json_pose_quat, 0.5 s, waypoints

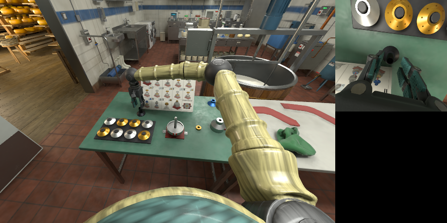R 849 -9 93, 0 -1 -100, 52 85 -1, 46. Head -16 42. Camera 130 -24 652, 71 -20 -68, -28 -96 0
{"arm": {"position": [0.849, -0.009, 0.093], "rotation": [0.001, -0.272, -0.962, 0.003], "gripper": 0.046}, "head": [-0.281, 0.742]}

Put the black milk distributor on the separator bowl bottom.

{"arm": {"position": [0.849, -0.012, 0.050]}}
